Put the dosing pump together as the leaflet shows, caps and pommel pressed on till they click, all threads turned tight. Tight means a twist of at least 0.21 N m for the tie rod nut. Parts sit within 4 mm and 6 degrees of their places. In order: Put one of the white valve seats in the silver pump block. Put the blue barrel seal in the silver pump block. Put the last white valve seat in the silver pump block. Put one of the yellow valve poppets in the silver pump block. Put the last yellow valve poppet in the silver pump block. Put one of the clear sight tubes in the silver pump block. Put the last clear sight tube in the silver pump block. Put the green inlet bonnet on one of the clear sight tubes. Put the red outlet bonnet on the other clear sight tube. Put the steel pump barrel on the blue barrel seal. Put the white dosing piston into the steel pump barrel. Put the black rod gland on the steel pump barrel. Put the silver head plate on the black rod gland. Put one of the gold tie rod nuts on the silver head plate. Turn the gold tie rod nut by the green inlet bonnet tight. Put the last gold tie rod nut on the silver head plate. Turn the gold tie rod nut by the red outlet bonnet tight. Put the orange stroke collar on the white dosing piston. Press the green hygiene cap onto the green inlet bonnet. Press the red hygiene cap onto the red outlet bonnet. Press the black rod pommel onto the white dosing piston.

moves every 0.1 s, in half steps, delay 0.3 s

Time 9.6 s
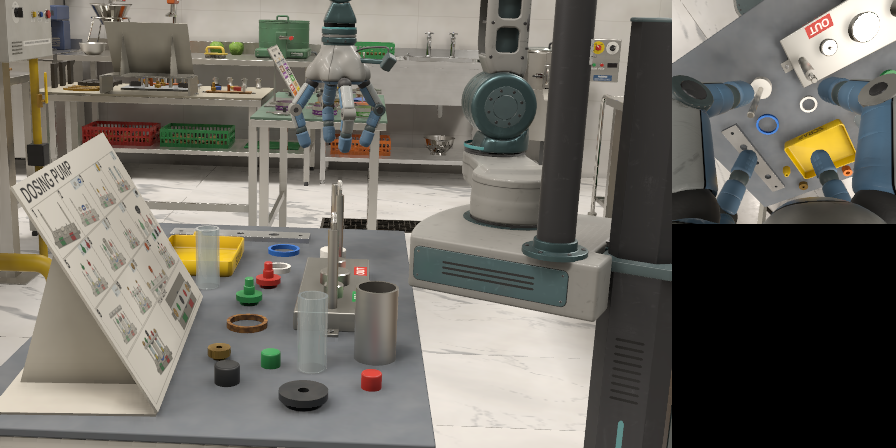C513 R503555637501600500402500478080t500453658i552500658m500552658r448500658e573471639

R475538496t500504499i494500499m500494499r506500499
R475538496t500513496i482500494m500482494r518500494
R476538498t500504499i494500498m500494498r506500498
R476538498t500507498i487500496m500487496r513500496
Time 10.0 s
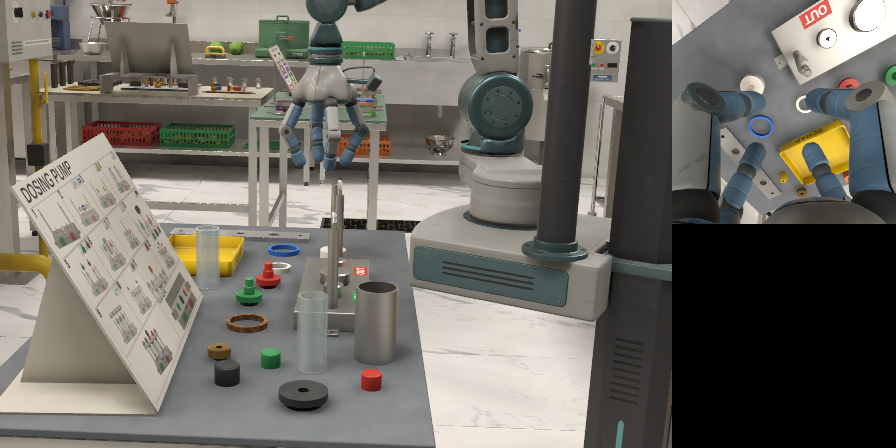C513 R498564636501600500402501478056t500463658i538500658m500538658r462500658e564471639

R475538496t500493502i506500503m500506503r494500503
R475538496
R475538496
R476538498
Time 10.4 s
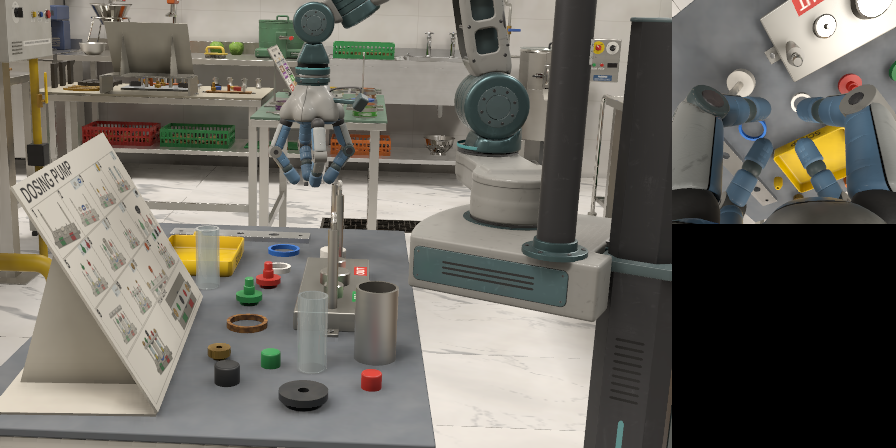C513 R493572636501600500402501478039t500470656i528500655m500528655r472500655e556473638

R476538498
R475538496
R475538496501502501500
R476538498
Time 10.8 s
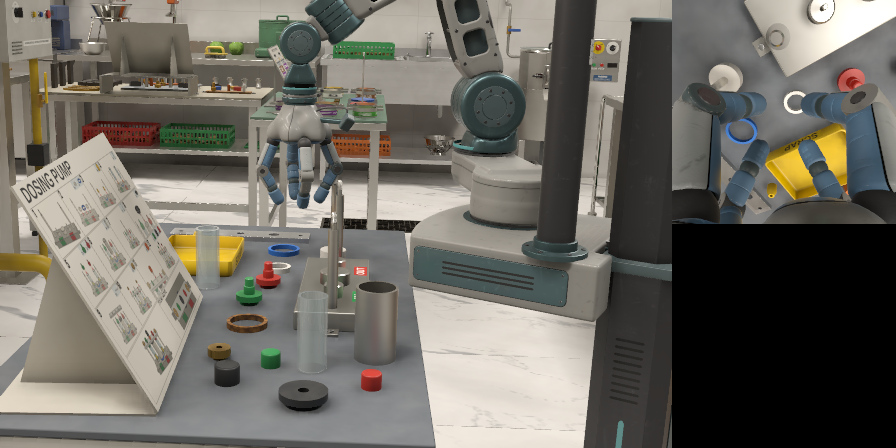C513 R487580635501600500402501478052t500464657i535500658m500535658r465500658e547475638

R477538496
R479538498
R487534498
R496528498e486514500
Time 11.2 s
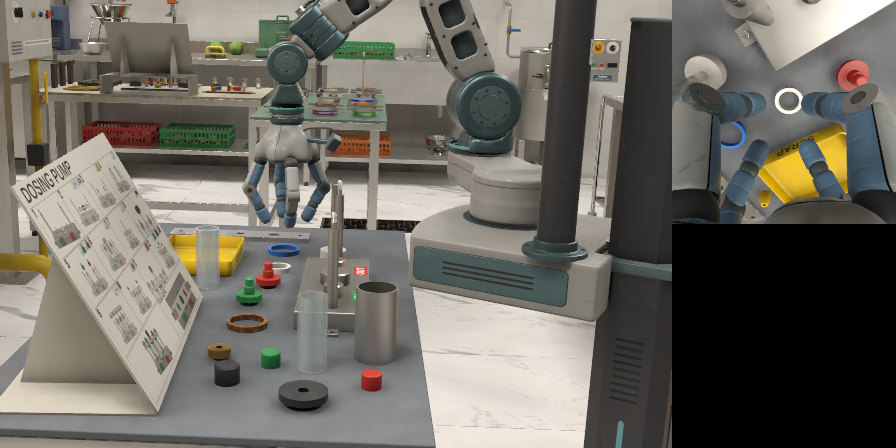C513 R482589634500600500402500479053t500464657i536500658m500536658r464500658e538478637

R500516500e499514501
Re504504502
hold
hold
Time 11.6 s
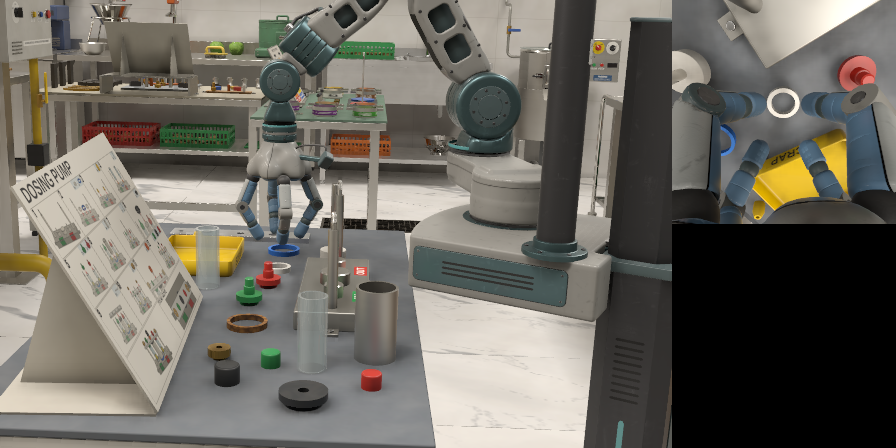C513 R480595634500600500402500479053t500464657i536500658m500536658r464500658e534481637

R500510500
R499520501
R499532501
R500540500
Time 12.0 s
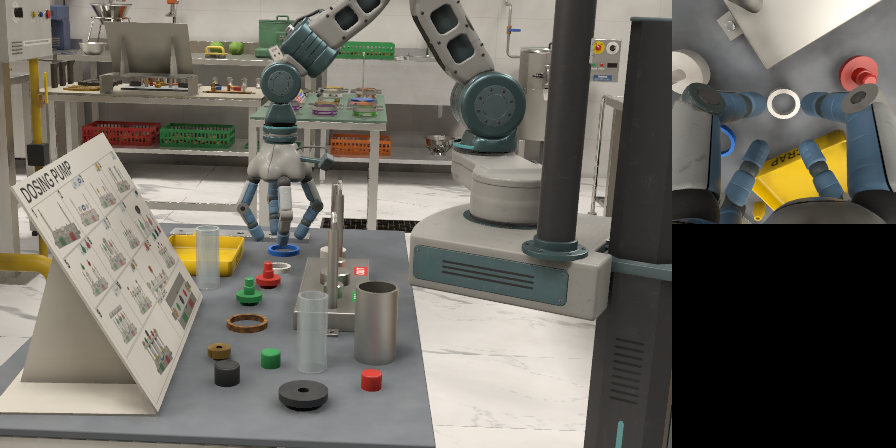C513 R480595634500600500402500479053t500464657i536500658m500536658r464500658e533481637

R500540500
R500538500
R500530500
R500520500
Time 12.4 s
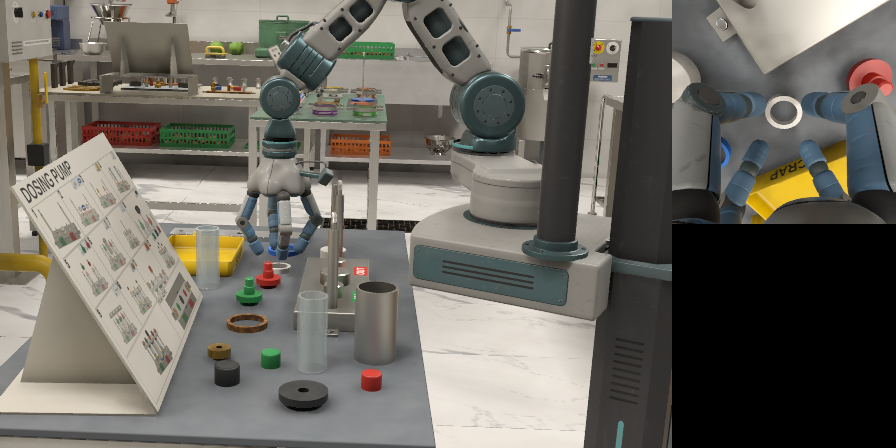C513 R480603634500600500402500479053t500464657i536500658m500536658r464500658e528485637

hold
R500502500
hold
hold
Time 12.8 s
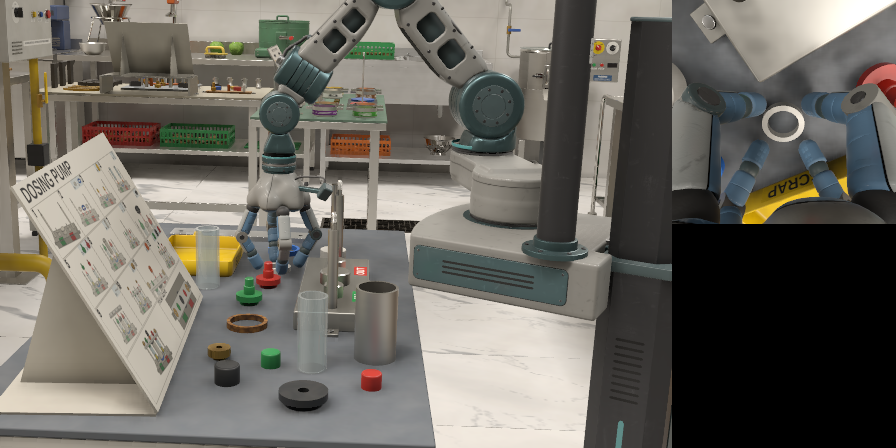C513 R480608634500600500402500479053t500464657i536500658m500536658r464500658e526487637

hold
R500502500
R500504500
R500506500
R500506500
R500500500
Ri501500500m500501500
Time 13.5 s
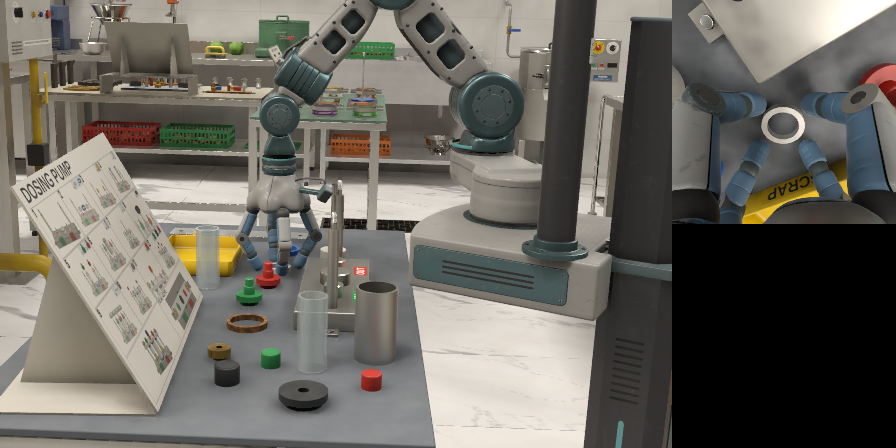C513 R480609634500600500402500479053t500464657i535500658m500536658r464500658e525487637

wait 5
R500498500
R501496501499500501500t500504500i495500500m500495500r505500500
R501496501
Rt500504500i495500500m500495500r506500500
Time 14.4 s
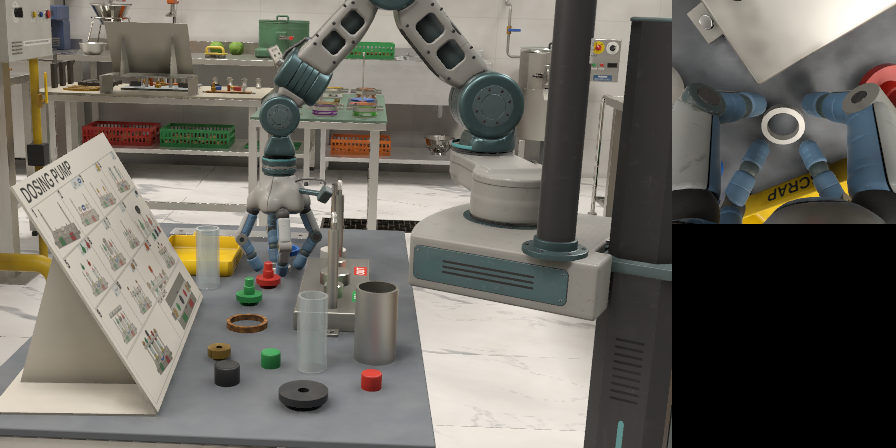C513 R480609634500600500402500479053t500464657i536500658m500536658r464500658e525487637

Rt500504500i495500500m500495500r505500500
Rt500504500i495500500m500495500r505500500
Rt500504500i495500500m500495500r505500500
Rt500505500i499500500m500495500r503500500
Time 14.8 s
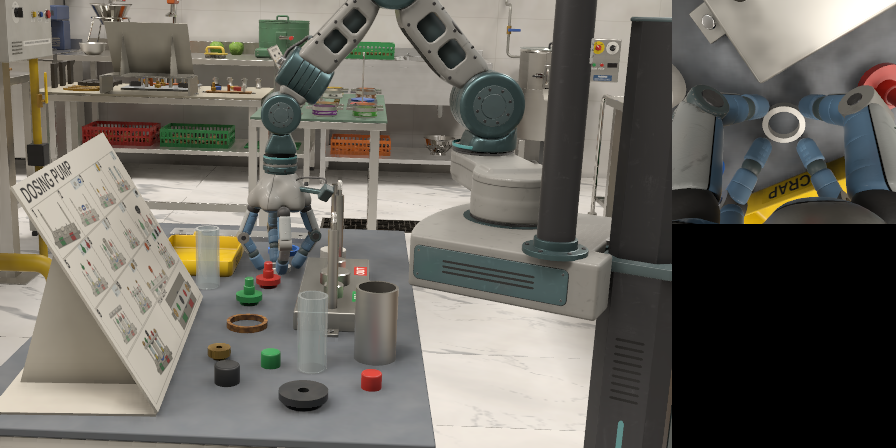C513 R480608634499600500402499479045t500468657i532500658m500532658r469500658e526487637

Rt500501500i496500499m500497499r504500499
Rt500504498i491500496m500492496r509500496
Ri490500496
Rt500504498i492500497m500493497
Rm500496499
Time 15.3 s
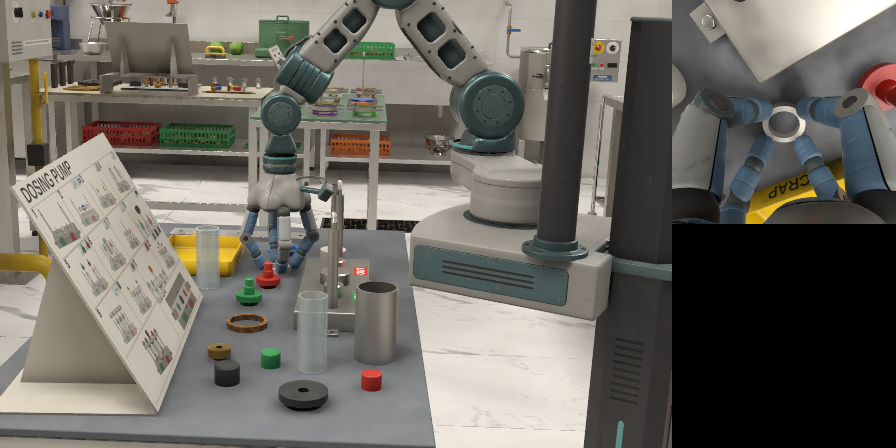C513 R480608634499600500402499479037t500472658i529500658m500528658r472500658e526487637

Rt500503499i496500499m500497499r505500498
Rt500503499i496500499m500496499r505500499
Rt500503499i494500498m500495498r506500498
Rt500503499m500494498r507500498
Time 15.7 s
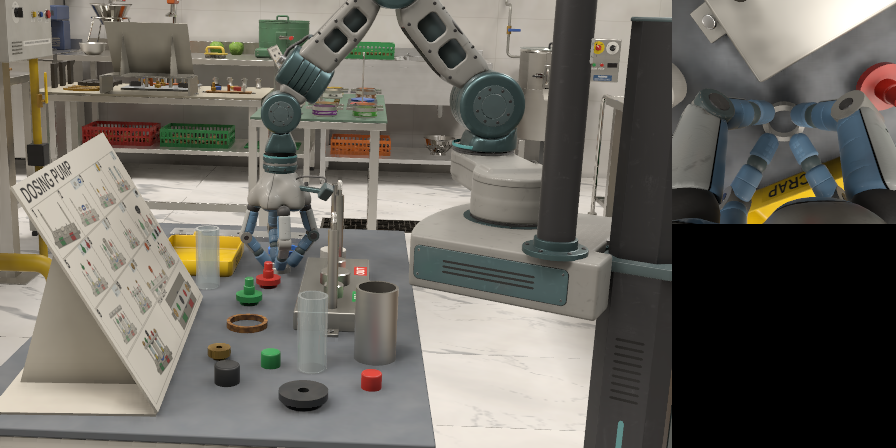C513 R480608634499600499402499479025t500476655i522500655m500521655r479500655e526486637

Rt500503499i492500497m500493497r508500497
Rt500503499i491500496m500492496r509500496
Rt500504498i489500495m500491495r510500495
Rt500505498i488500495m500489495r512500495
Ri487500494r513500494
Rt500506498m500488495
Rm500488494
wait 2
R500494500
R500480500
R500460500
R501446499
R504432496499498499500
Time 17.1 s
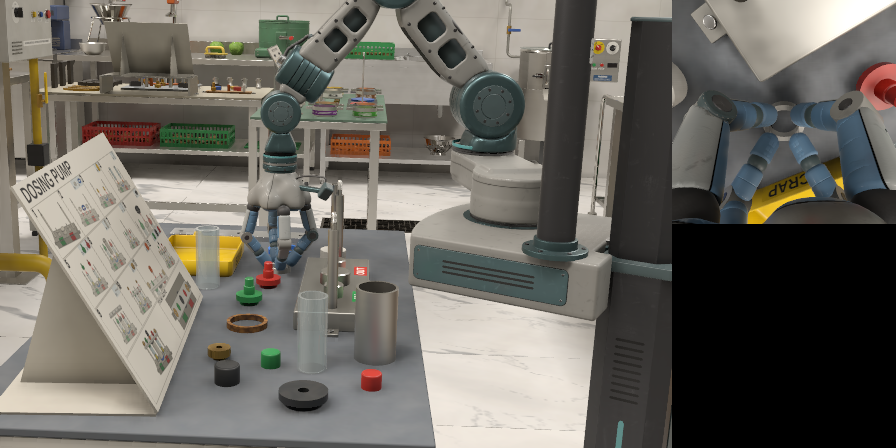C513 R480607634500600500402499479024t500478655i522500655m500521655r479500655e527486637

R507422490499494499500
R515416478500488500500
R524416464501482499500
R533424450501474499500
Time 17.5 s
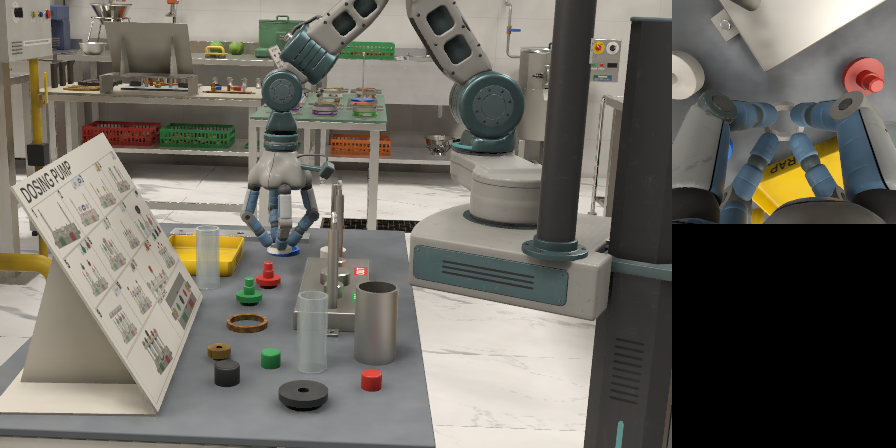C513 R481594634500600499402499478024t500478655i522500655m500521655r479500656e536479637

R540434441500470500500
R545442436499468499500
R550448439499466499500
R558464451499464499500
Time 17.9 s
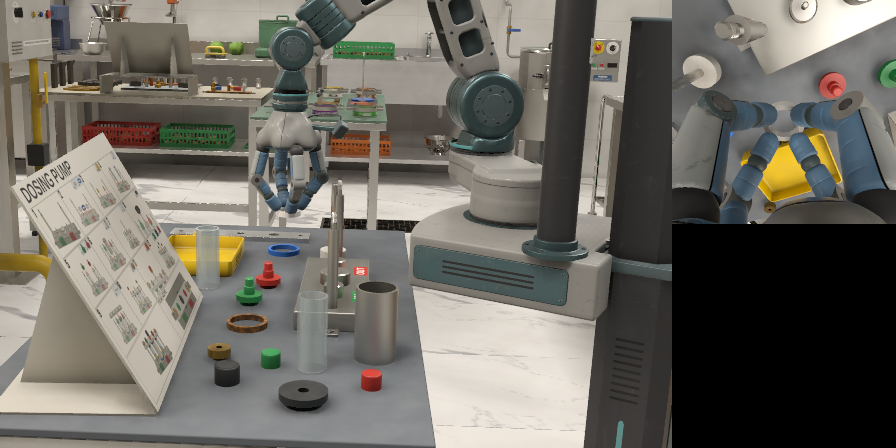C513 R486577626499600500407499464024t500478655i522500655m500521655r479500656e550473635

R568486464499466499500
R559528478499474499500
R539566489500482500500
R519582494
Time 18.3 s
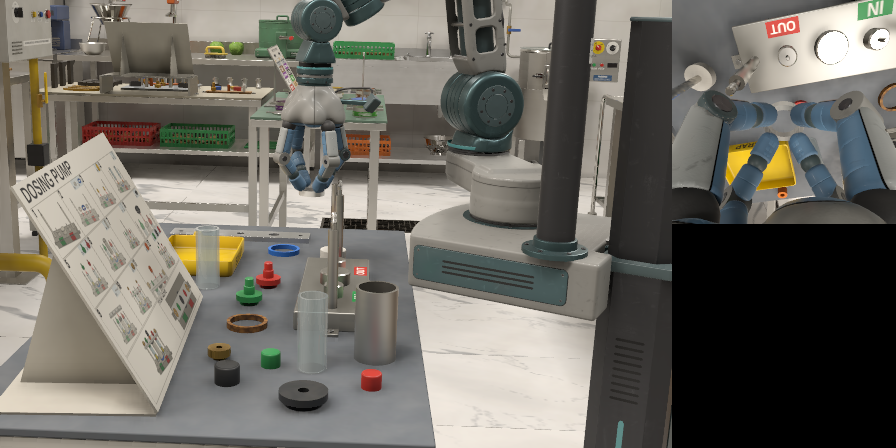C513 R498568614499600499419499442024t500478655i522500655m500521655r479500656e562471636

R506580497
R503568500499500499500
R500554500
R500538500
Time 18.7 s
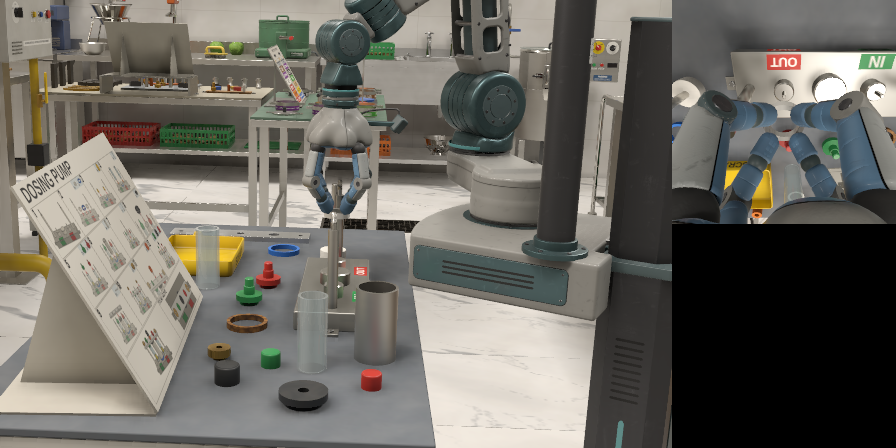C513 R505581612499600499425499433024t500478655i522500655m500521655r479500656e557472634

R500526500e486510491
R500514500
hold
hold
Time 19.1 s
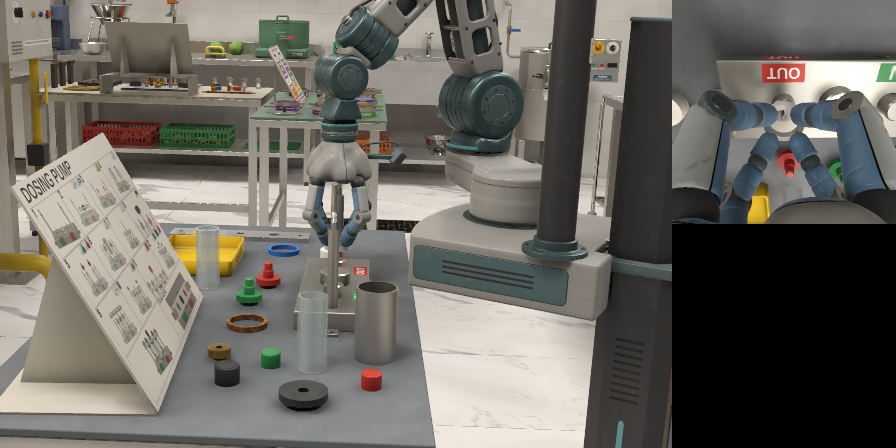C513 R505592612500600499425499433024t500478655i522500655m500521655r479500656e550474631

hold
R501502501
R500504500
R500508500
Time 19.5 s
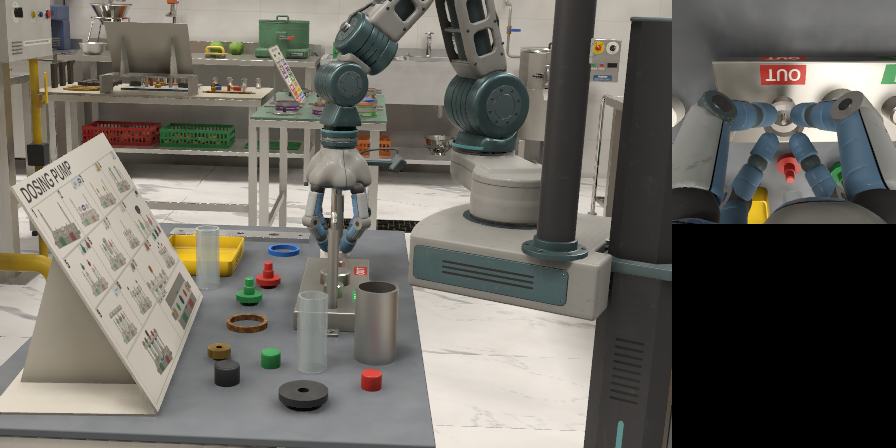C513 R505593612500600499425499433024t500478655i522500655m500521655r479500656e550474631

R500508500
R500510500
R500510500
R500510500
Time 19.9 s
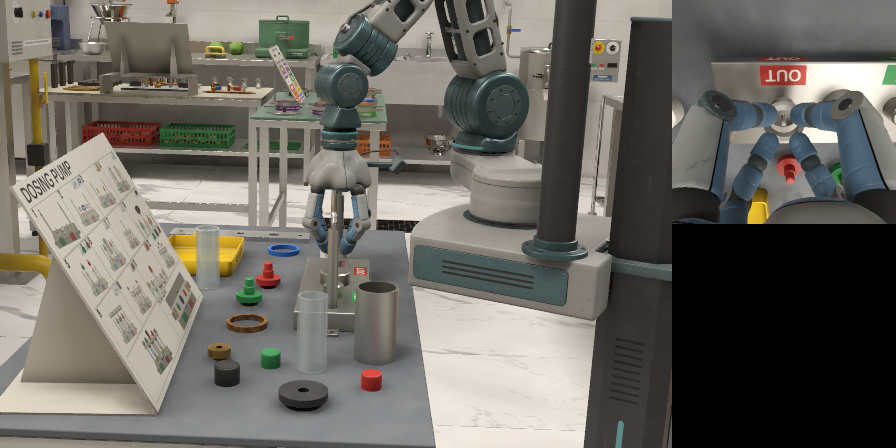C513 R505594612500600499425499433024t500478655i522500655m500521655r479500656e549474631

R500508500
R500506500
R500504500
hold
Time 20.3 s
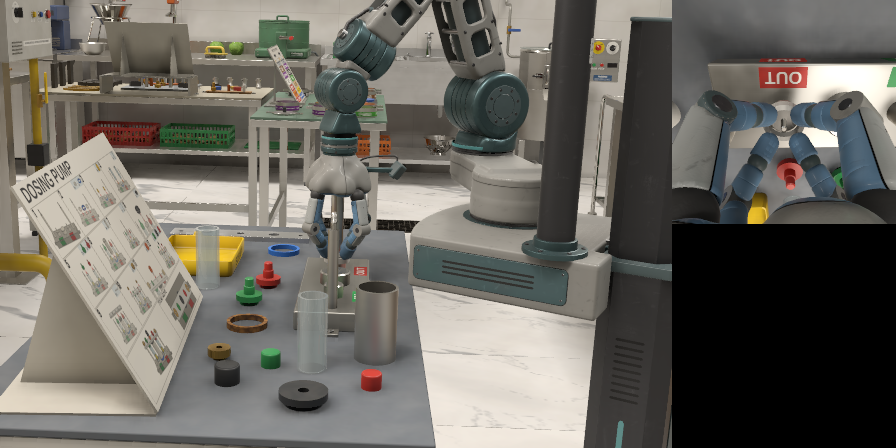C513 R505596612500600499425499433024t500478655i522500655m500521655r479500656e547475630

hold
hold
Rt500504498i489500495m500490495r511500495
Rt500497500i499500499m500500499r501500499
Rt500490501i509500501m500511501r490500501
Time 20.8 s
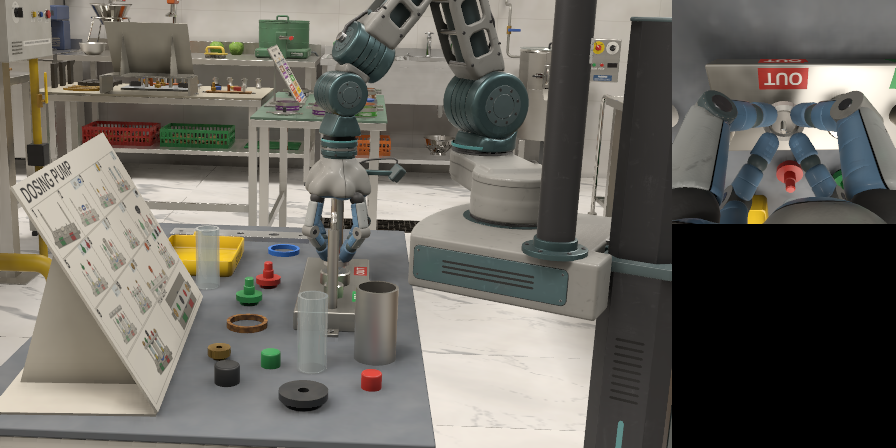C513 R505597612500600499425499433024t500478655i522500655m500521655r479500656e547475630

Rt500487502i513500502m500514502r486500502
Rt500490502i513500502m500514503r486500502
hold
Rm500503501
Ri501500500r499500500
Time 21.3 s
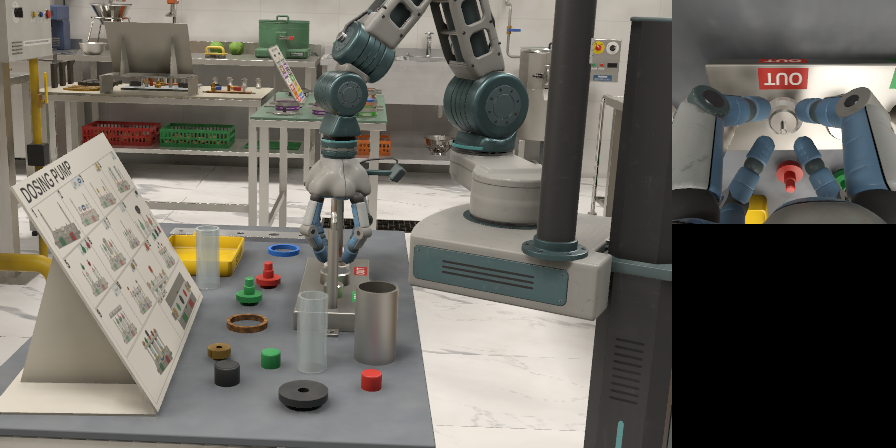C513 R505597612500600499425499433047t500466657i532500657m500532657r468500657e547475630

R500494500t500490500i509500500m500510500r491500500
R500482500i509500500r491500500
R500464500m500508500
R500448500
R500430500
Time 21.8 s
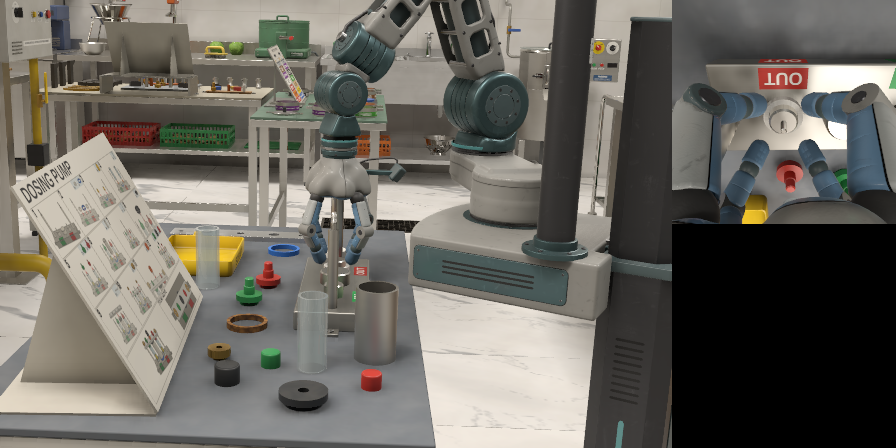C513 R505596612500600499425499433054t500463657i536500657m500536658r463500657e547475630

R500414500
R500402500
R500396500
R486400502
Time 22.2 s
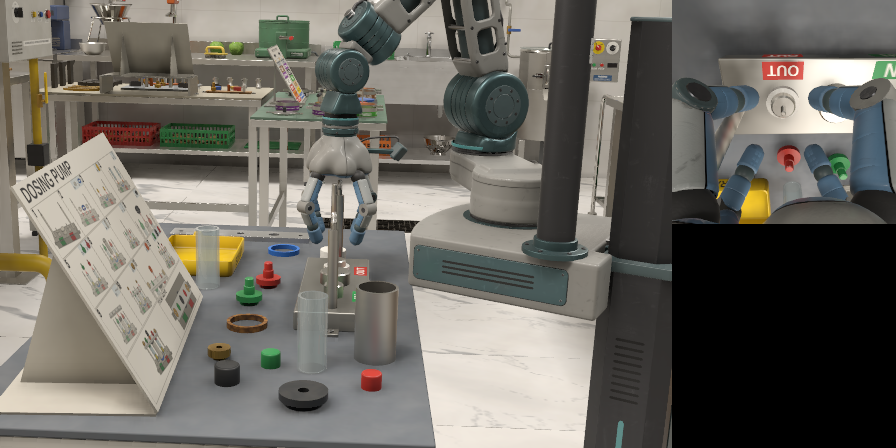C513 R505583612499600498425499433070t500455657i544500657m500544658r456500657e559471635

R462416506
R443454524501498499500
R438504547
R447540569
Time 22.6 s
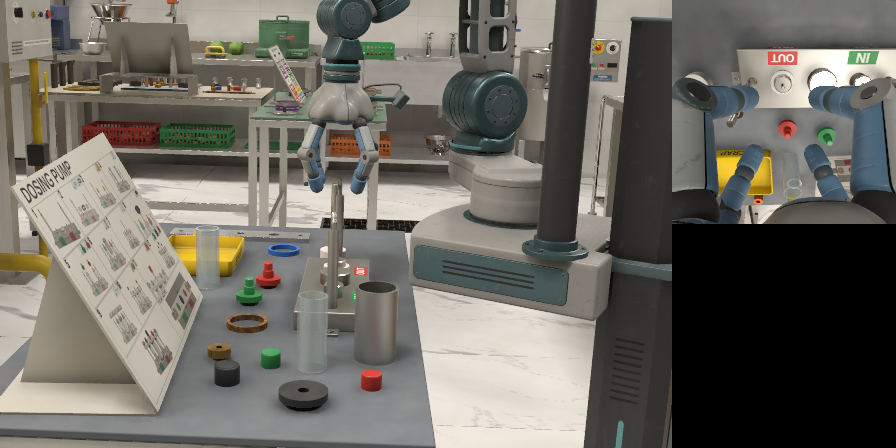C513 R504562612499600498425498433070t500455657i544500657m500544658r456500657e566471638

R462558582
R473564588
R479566588
R479566588
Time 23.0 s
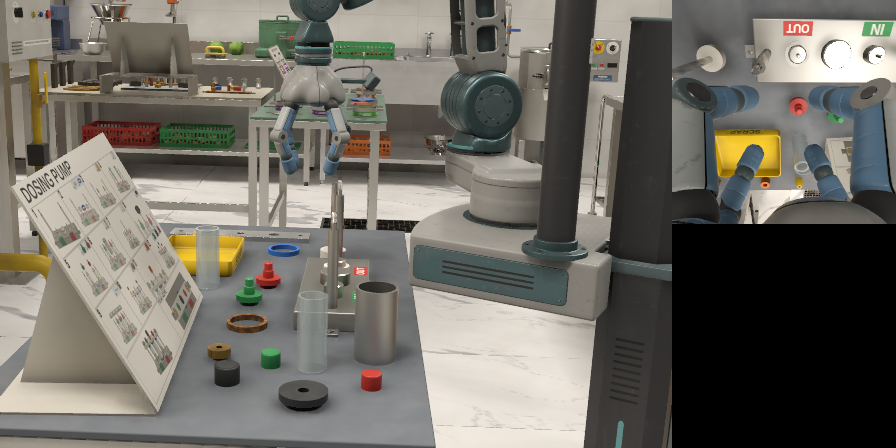C513 R492564623500600498426499433070t500455657i544500657m500544658r456500657e556472637

R477566590504502502500
R479564588e455530528
R479562583
R483554573
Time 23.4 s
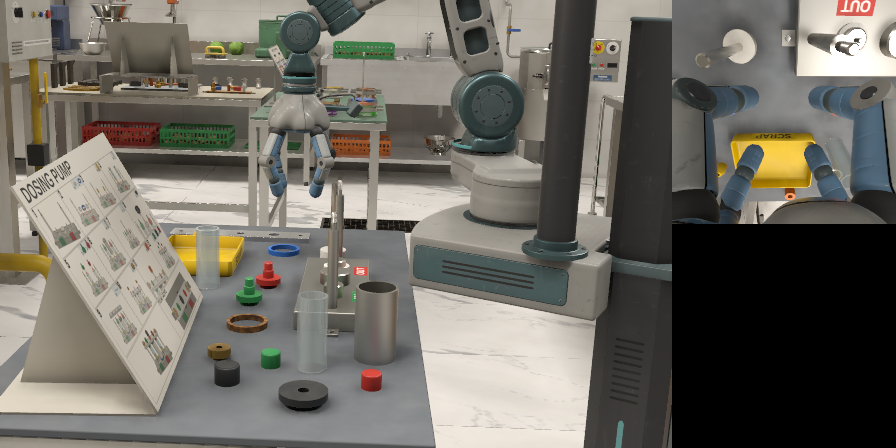C513 R488576639500600498426499433070t500455657i544500657m500544658r456500657e549474639

R484546562
R489536546
R493524534
R495514521
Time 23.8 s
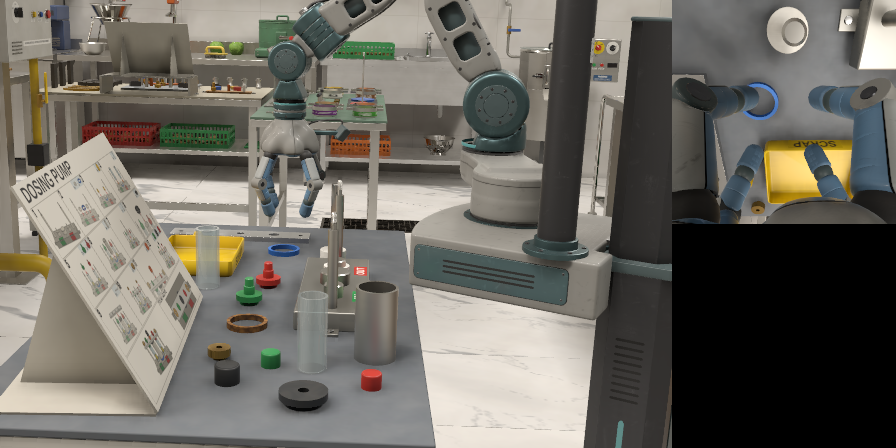C513 R483590658500600499426500433070t500455657i544500657m500544658r456500657e538481647

hold
hold
hold
hold
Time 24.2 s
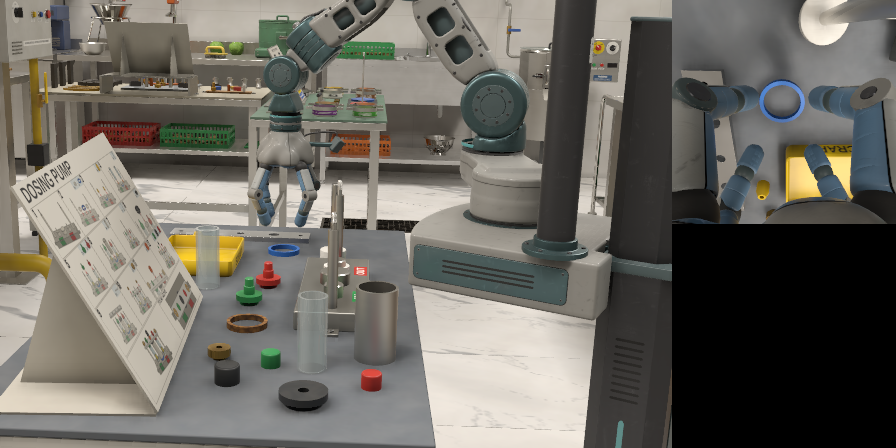C513 R481594664500600500426500433070t500455657i544500657m500544658r456500657e535483650

R500510500
R500522500
R500534500
R499542499
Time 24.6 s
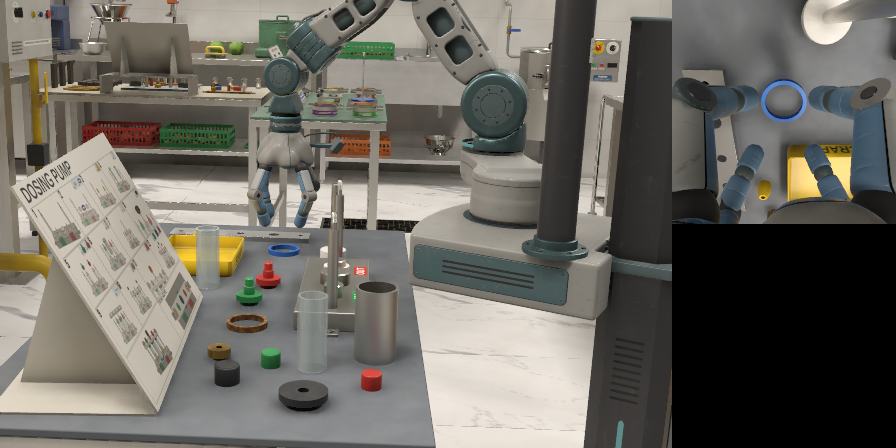C513 R481594664499600500426500433070t500455657i544500657m500544658r456500657e535484650

R501544499
R501540499
R500530500
R500520500500498500500
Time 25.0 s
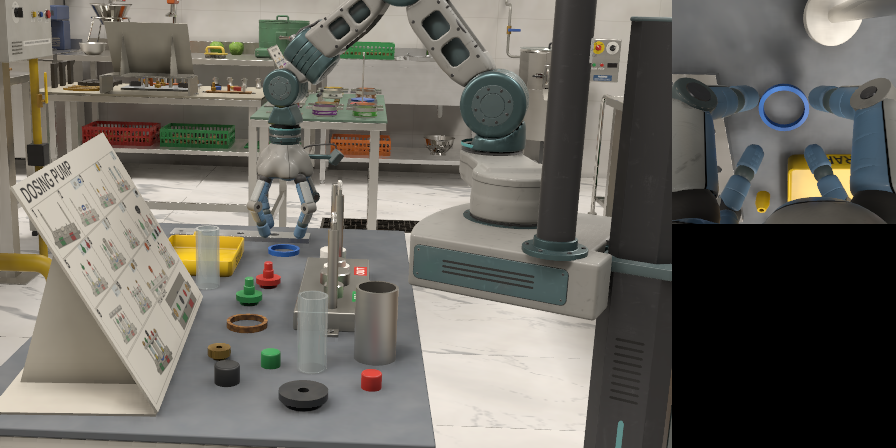C513 R481602664500600500426500433070t500455657i544500657m500544658r456500657e531487651

R500510500
R500504500500500500500
hold
Rt500504500i495500500m500494500r505500500
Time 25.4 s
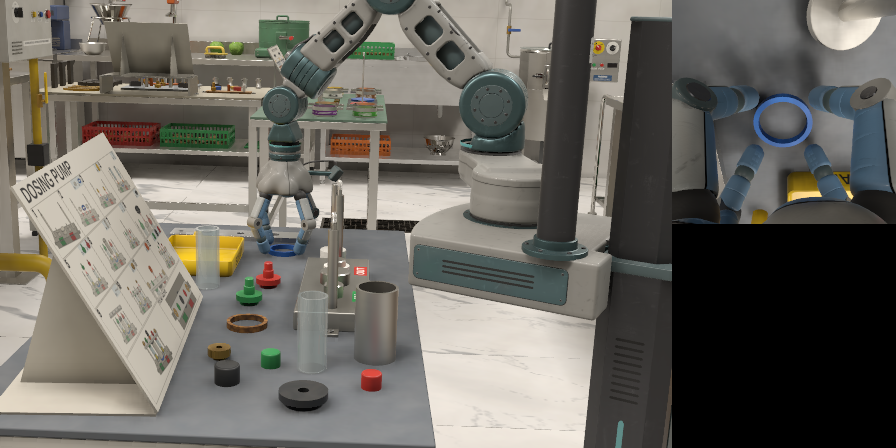C513 R481608664500600500426500433070t500455657i544500657m500544658r456500657e528489651

hold
Rt500504500r505500500
Rt500504500i495500500m500494500r505500500
Rt500504500i495500500m500494500r505500500
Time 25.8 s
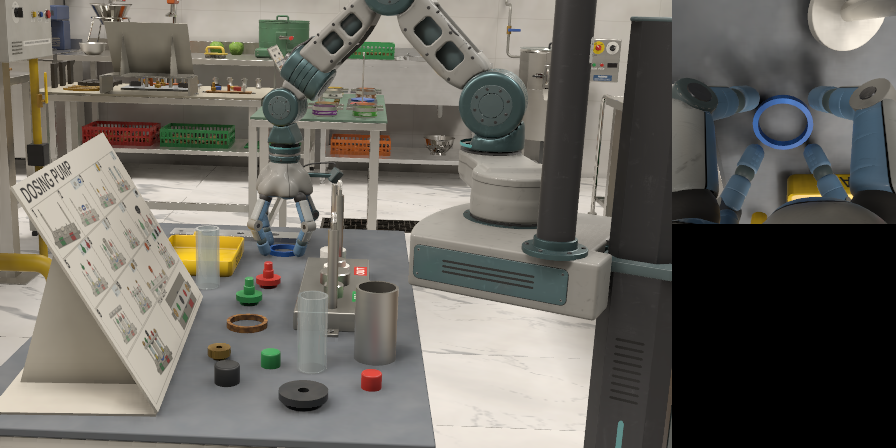C513 R481608664500600500426500433064t500458657i541500657m500541658r459500657e528489651

Rt500504500r505500500
Rt500499500i499500500m500499500r501500500
Rt500504499i493500498m500492497r507500498
Rt500505498i492500497m500491496r508500497
Rm500491497
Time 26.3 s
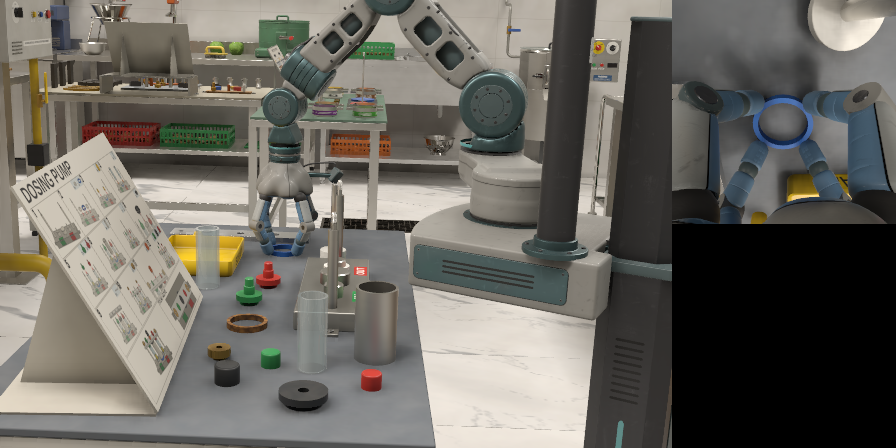C513 R481608664500600500426500433055t500462657i537500658m500536658r463500658e528489651

hold
Ri494500499m500495499
Rt500503500m500495499r505500499
Rt500503500i495500499m500494499r505500499
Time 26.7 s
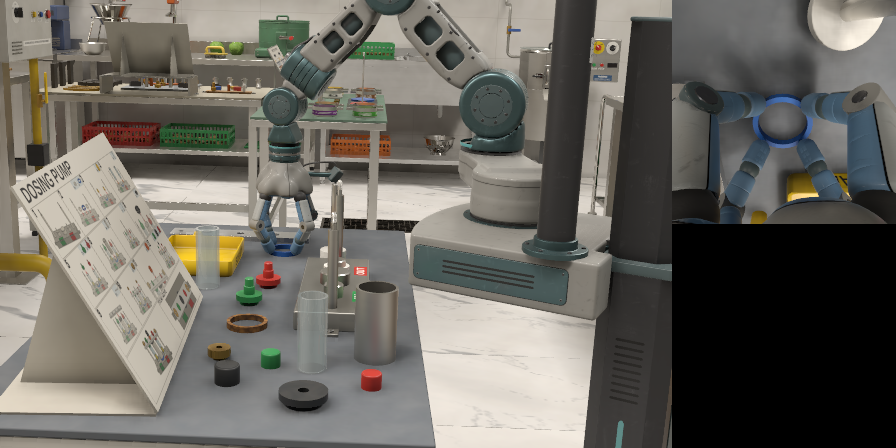C513 R481608664500600500426500433047t500465656i533500656m500531656r467500656e528489651

Rt500504499i494500498m500493498r506500499
Rt500505499i493500498m500493498r507500498
Rt500505499i493500498m500492497r508500498
Rt500504499i491500497m500491497r509500497
Rt500505498i490500496m500490496r510500496
Rt500506498i489500496m500489496r511500496
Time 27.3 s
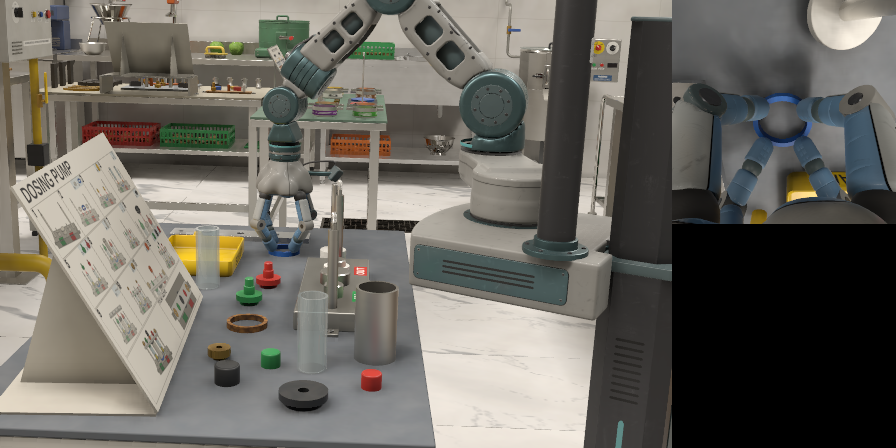C513 R481607664500600500426500433040t500469656i529500655m500527655r471500655e528489651

Ri488500495m500487495r513500495
Rt500507498i487500495
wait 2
R501496501
R501482501
R500464497
R500454489
R498456466
R496464443
R497476423
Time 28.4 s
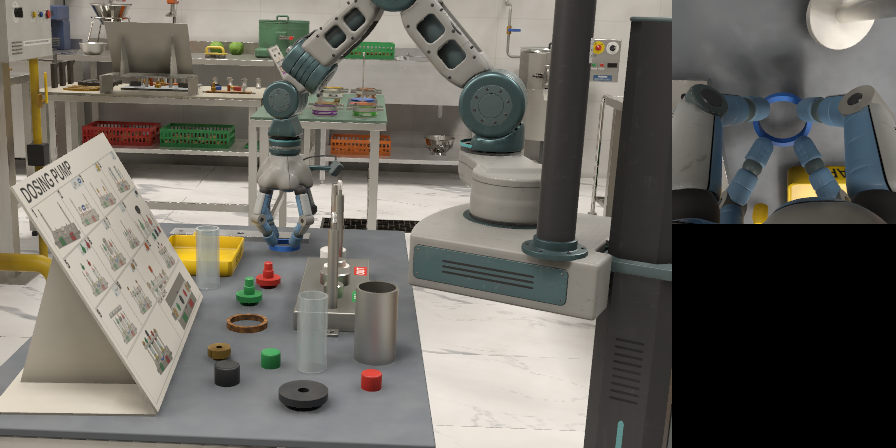C513 R481602664500600500426500433040t500469656i529500655m500527656r471500656e532486650

R496486414
R496492408
R497492407
R496490405
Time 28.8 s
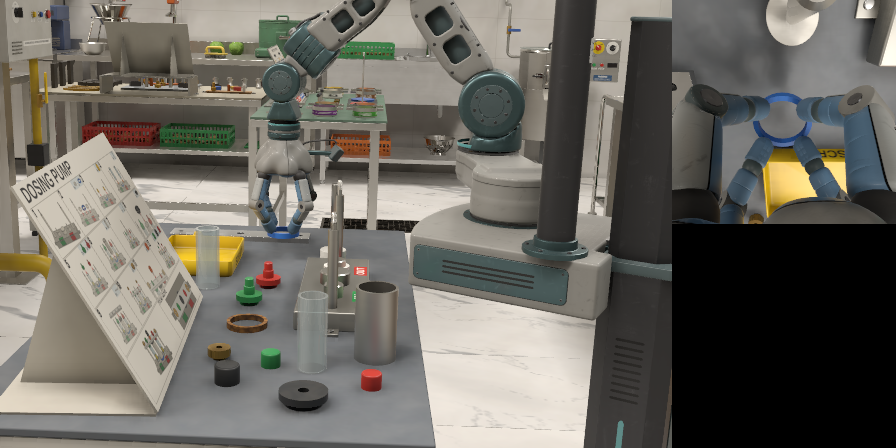C513 R481596651500600500426500433040t500469656i529500655m500527656r471500656e534481643

R499492405
R505492405e504500466
R513490408e508498468
R530490415
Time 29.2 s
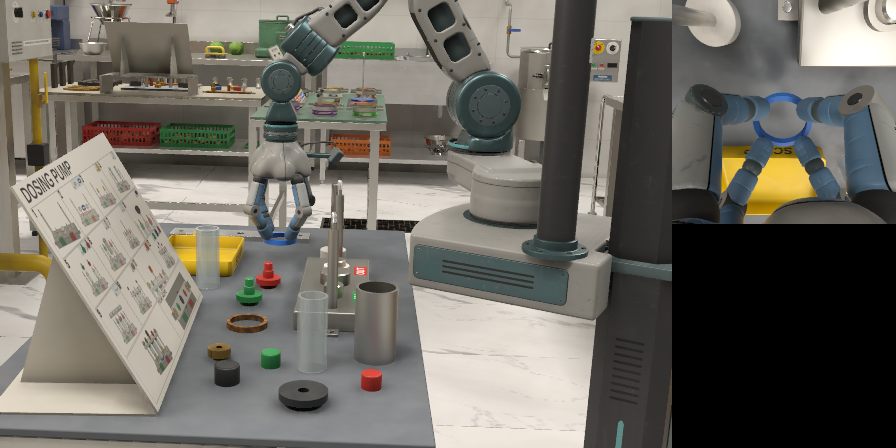C513 R480594631500600500426500433040t500469656i529500655m500527656r471500656e533479634

R542492419
R556490428
R566490439
R565492450
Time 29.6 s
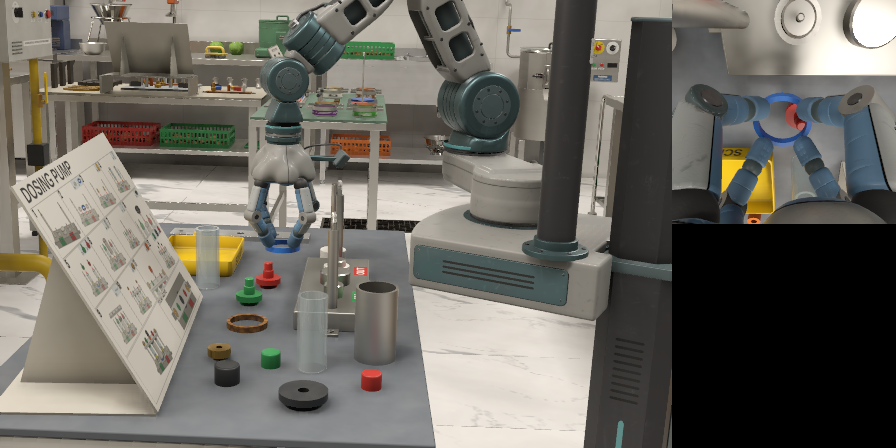C513 R485592612500600500426500433040t500469656i529500655m500527656r471500656e536478628

R561494457
R549500465
R536508474
R519514485
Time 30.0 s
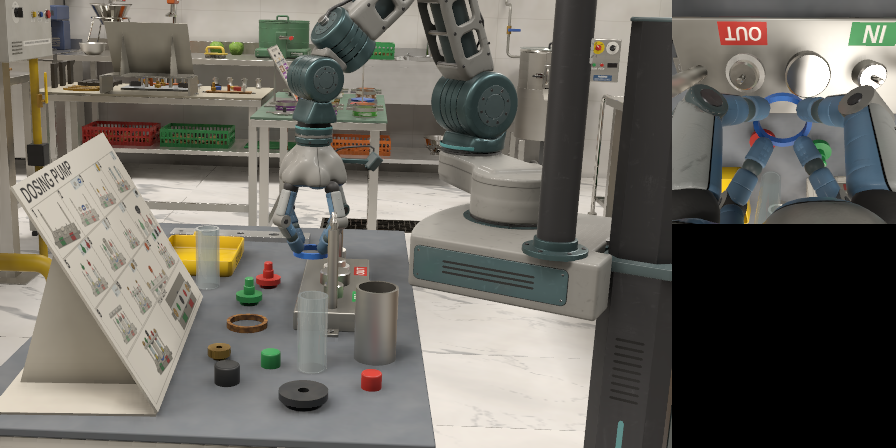C513 R498590599499600500426500433040t500469656i529500655m500527656r471500656e544475625

R509518495500500500500
hold
R500504500
hold
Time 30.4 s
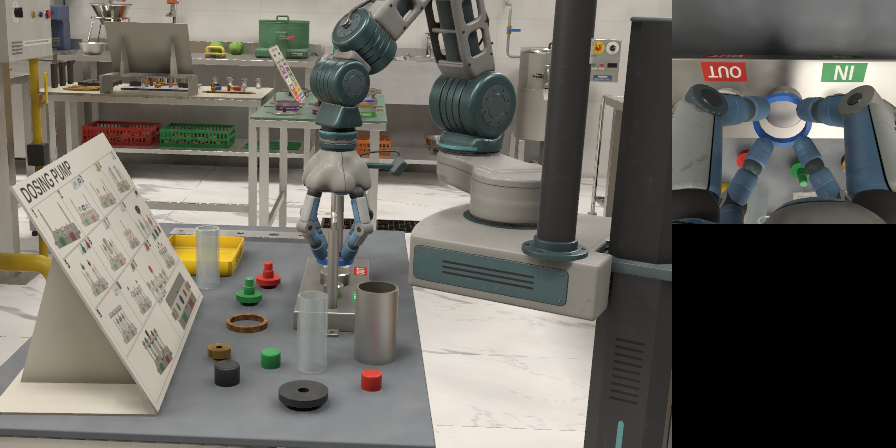C513 R505592594500600500426500433040t500469656i529500655m500527656r471500656e545475624

hold
hold
R499504501
R497506500
R499508499
